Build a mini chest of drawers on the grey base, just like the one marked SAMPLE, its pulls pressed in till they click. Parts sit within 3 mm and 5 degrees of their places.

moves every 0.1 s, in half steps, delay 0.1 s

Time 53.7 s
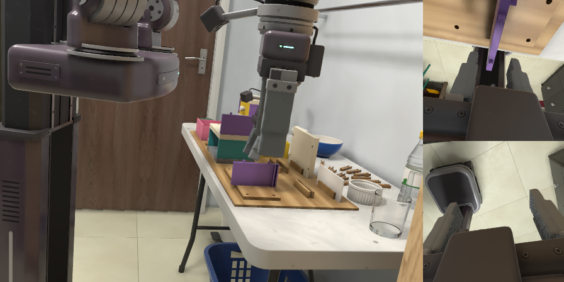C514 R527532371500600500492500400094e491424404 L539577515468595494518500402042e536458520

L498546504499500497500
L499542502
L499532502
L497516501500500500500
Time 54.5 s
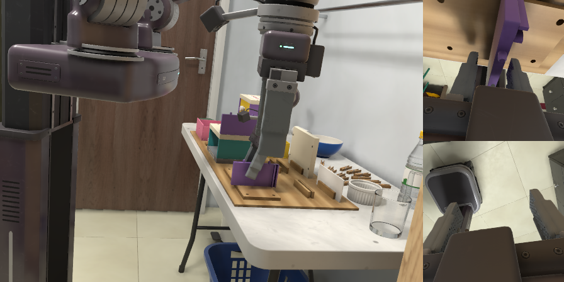C514 R527532371500600500492500400094e491424404 L539588515469595494517500402042e539466520

L499500502500500500460
L500498500500500500486
L500496500
L497482501
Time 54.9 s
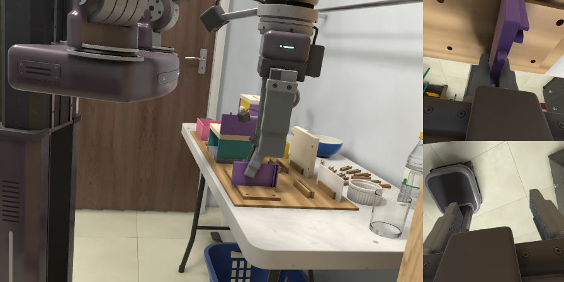C514 R527532371500600500492500400094e491424404 L539588515468595494517500402014e539466520

L497464501
L499440502
L499418502
L499402502
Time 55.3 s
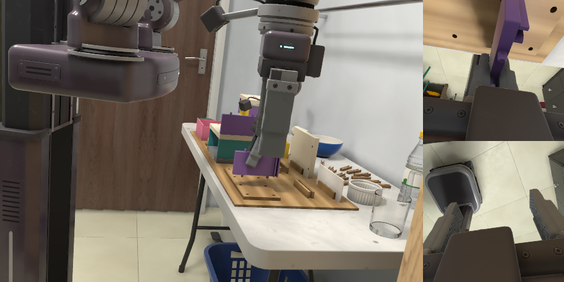C514 R527532371500600500492500400094e491424404 L539576515469595494518499402014e535455521

L497392501
L497392501
L498392504
L496408518
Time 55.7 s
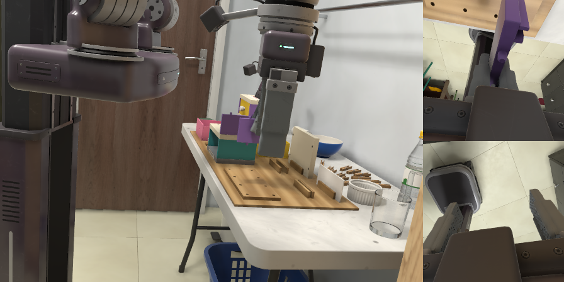C514 R527532371500600500492500400094e491424404 L539553515469595494518499402014e524437522

L494426539
L489456565
L483480589
L481492603
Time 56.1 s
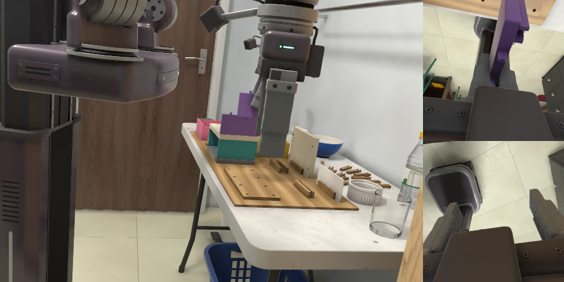C514 R527532371500600500492500400094e491424404 L537542528469595493518499402014e517429530

L480496609
L480500609
L480500611
L478498610
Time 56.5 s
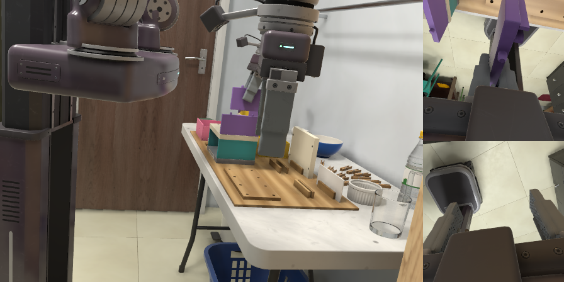C514 R527532372500600500492500400094e491424404 L533542551469595492518498402014e515430543

L480498611
L480500611
L480500609
L480500609
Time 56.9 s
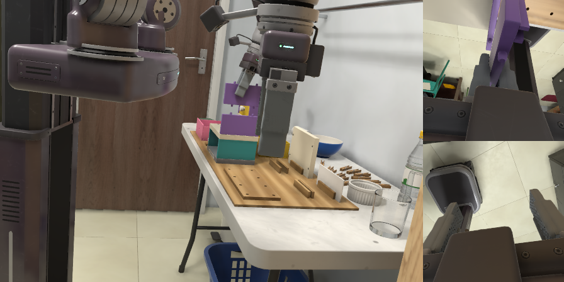C514 R527531372500600500492500400094e491424404 L529542575469595492518498402014e512432556

L479502607
L482514595
L484528580
L487548560
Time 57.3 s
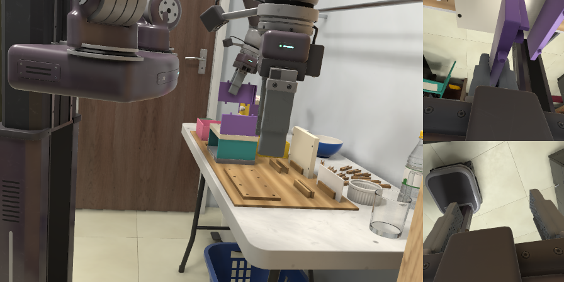C514 R527531372500600500492500400094e492424404 L526545595469595492518498402014e511439568

L491562540503500499500
L495564522
L497554507503500499500
L497530501
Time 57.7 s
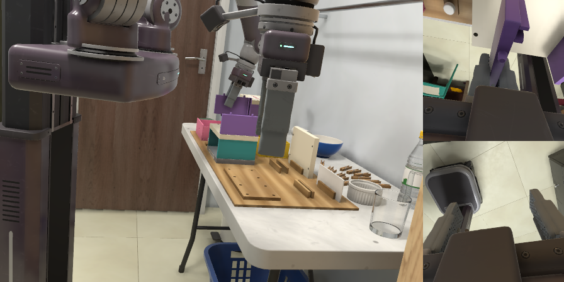C514 R527531372500600499492499400094e492424404 L524558601469595493518499402014e513448574

L496510498
hold
hold
hold
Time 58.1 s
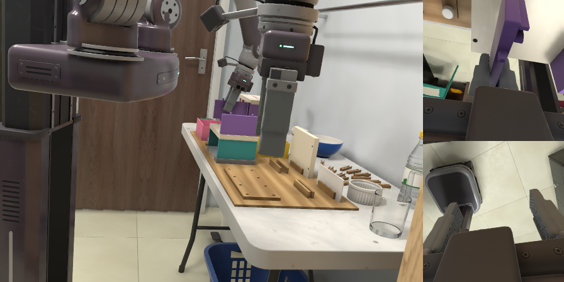C514 R527531372500600499492499400094e491424404 L524560601469595494518499402014e514449575

L500498500
L497500512
L493504532
L489510539
L490516533
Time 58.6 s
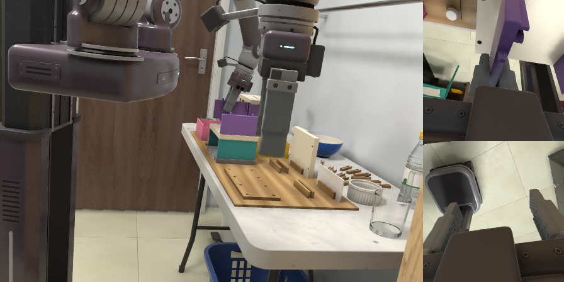C514 R527532372500600500492500400094e491424404 L524561605469595493518499402014e513452578

L494514519
L499510508
L500508500
L499506497
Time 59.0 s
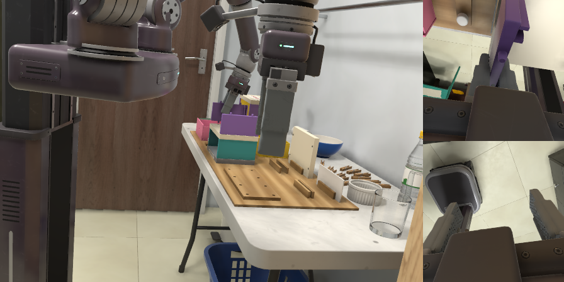C514 R527531372500600499492499400094e492424404 L523564609469595493518499402014e513455580

L496506498
L498508499
L498508499
hold
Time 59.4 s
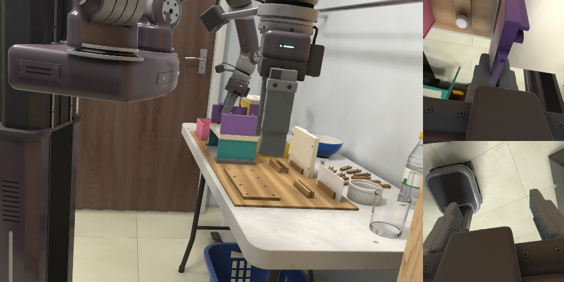C514 R527531372500600499492499400094e492424404 L523566609469595493518499402014e513457580

hold
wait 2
L497496497
hold
hold
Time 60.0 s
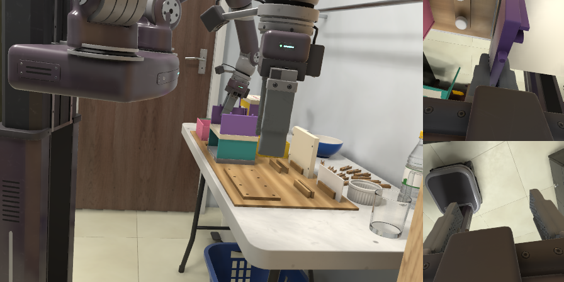C514 R527531372500600499492499400094e492424404 L523566609469595494518499402014e513456580

hold
L498498499500500500516
hold
hold
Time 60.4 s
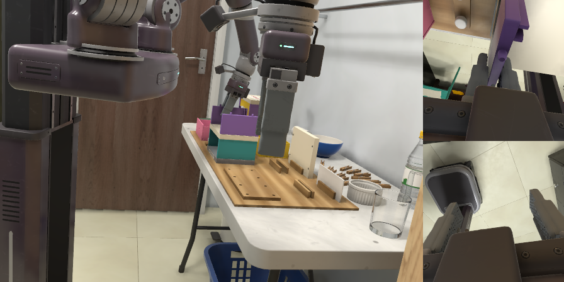C514 R527531372500600499492499400094e492424404 L523566609469595494518499402030e513456580

hold
L498484499
L498456499
L507442488500494500506
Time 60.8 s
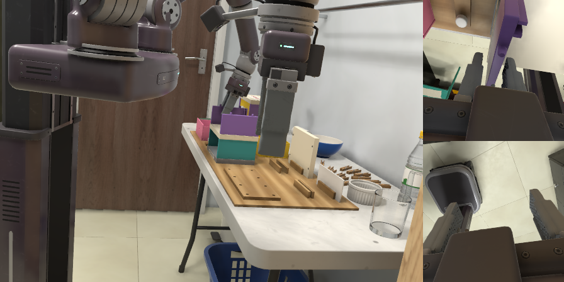C514 R527531372500600499492499400094e492424404 L523562609469595494518499402030e512453579

L520444469503486499500
L537458451503476497500
L550480435504468495500
L559496425506464496500
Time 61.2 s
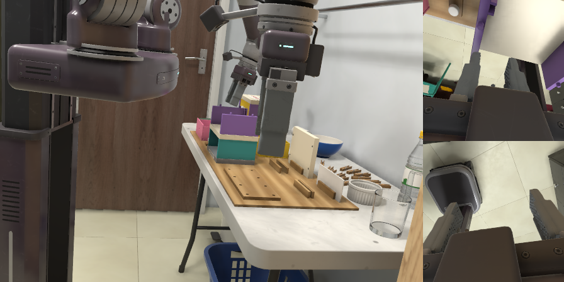C514 R527531372500600499492499400094e492424404 L531553599472596492534502406036e514446572

L563500421506464496500
L561498422505464493500
L561498422505462493500
L561498420505462493500
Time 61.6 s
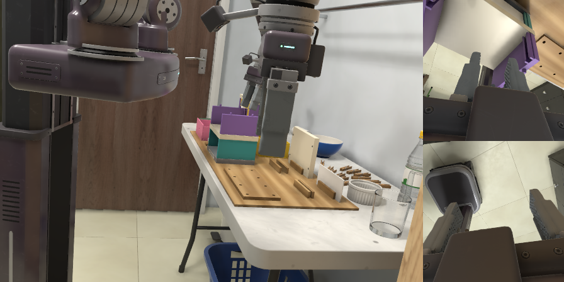C514 R527531372500600499492499400094e491424404 L545553582477597490559506419036e520445562

L563500421505462493500
L562500423504462495500
L560498424504464495500
L562498423505462493500
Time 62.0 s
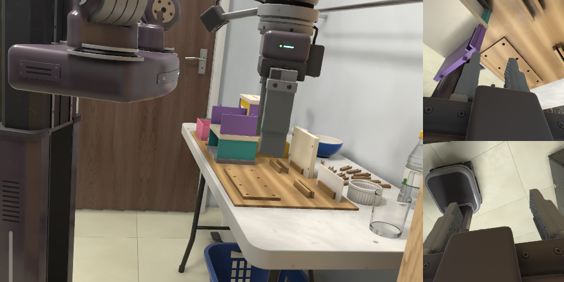C514 R527531372500600499492499400094e491424404 L558553565483598490579507439036e526445552

L563498421505462493500
L562498423505462493500
L562500423505462493500
L562500423505462493500
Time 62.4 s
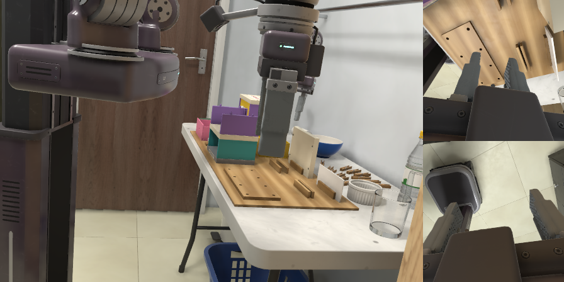C514 R527531372500600499492499400094e491424404 L572553548489599491593507464036e531446542

L562498423505464493500
L562498424505464493500
L562498424505462493500
L561500426505462493500
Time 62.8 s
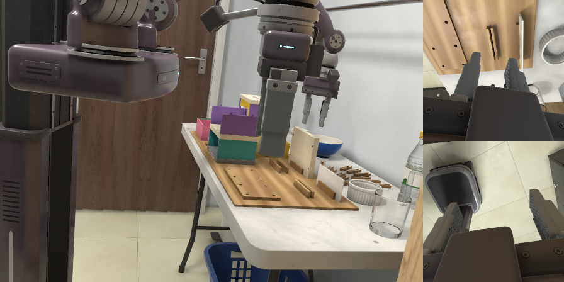C514 R527532371500600499492499400094e491424404 L586553532495600494600504492036e536451531

L561502426505464493500
L552516436504468495500
L539538451503476497500
L525564467502484496500
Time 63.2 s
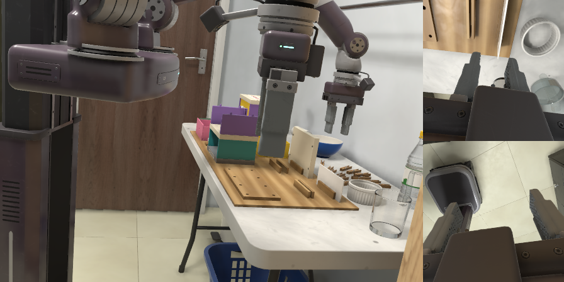C514 R527532371500600499492500400094e491424404 L598557518498600498599502515036e541460522

L511588485
L502592496
L497578501
L497548501
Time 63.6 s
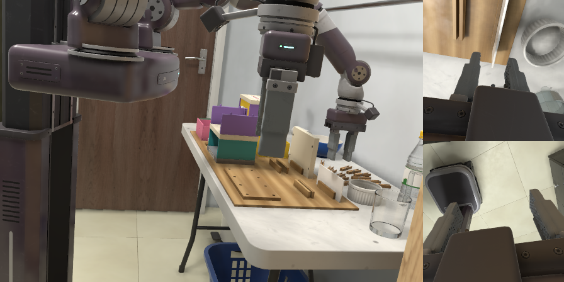C514 R527532371500600500492500400094e491424404 L599575516499600498598501518036e545474521

L497522501
hold
hold
hold
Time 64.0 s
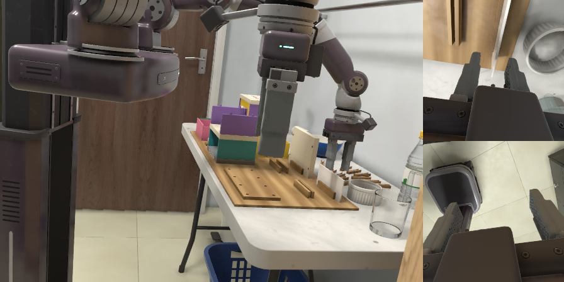C514 R527532371500600500492500400094e491424404 L599578516500600498598501518036e545477521

hold
hold
L498498504
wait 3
L500524511503500499500
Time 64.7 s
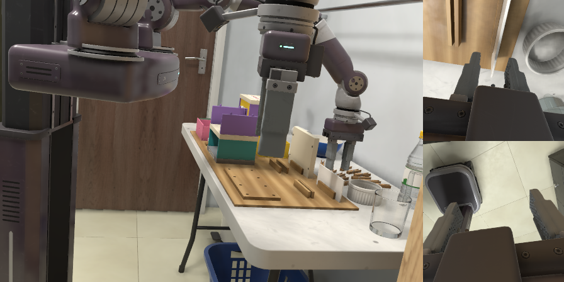C514 R527532371500600500492500400094e491424404 L599578516500600498598501518036e545477521

L503548519504500500500
L503554514503500499500
L499546506
L498528504
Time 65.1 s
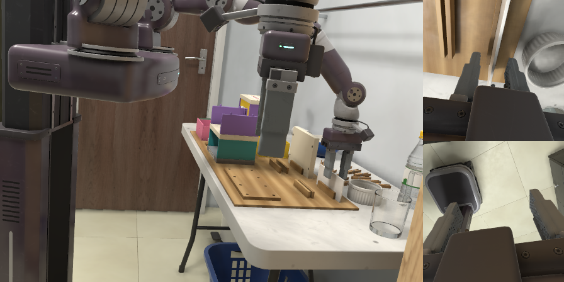C514 R527532371500600500492500400094e491424404 L600588519500600500598500518036e546487522

hold
hold
L497496501500500500464
hold
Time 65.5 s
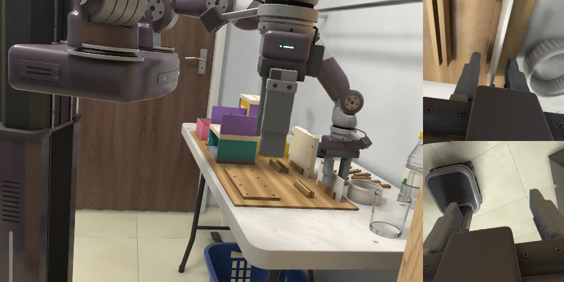C514 R527532371500600500492500400094e491424404 L600590519500600500598500518033e546488522

L500498500
hold
L497496501
L497478501
